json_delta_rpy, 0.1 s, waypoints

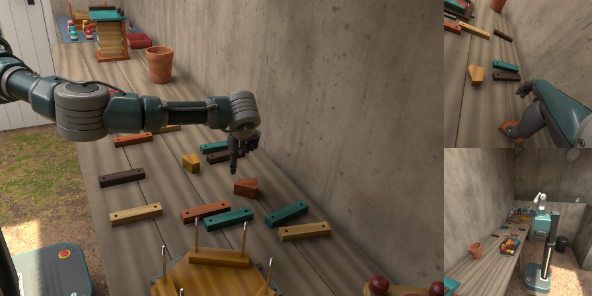R 590 -446 87, 0 1 -100, 63 77 0, 73, tips 15 3 124, 24 90 125, 6 91 125, -10 40 66, -22 39 60. Base. Camera 144 -1131 625, 43 73 -52, 88 -48 5

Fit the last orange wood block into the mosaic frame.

{"arm": {"position": {"x": 13.2, "y": -36.2, "z": -5.2}, "rotation": {"roll": -0.6, "pitch": -0.4, "yaw": -14.4}, "thumb": {"thumb_x": -0.2, "thumb_y": 0.1, "thumb_z": 0.0}, "middle": {"middle_x": 0.0, "middle_y": 0.1, "middle_z": 0.0}, "ring": {"ring_x": -0.1, "ring_y": 0.2, "ring_z": -0.7}, "little": {"little_x": 0.2, "little_y": -0.1, "little_z": 0.0}}, "base": {"forward": 0.3, "left": -0.6, "turn_left": 0.0}}
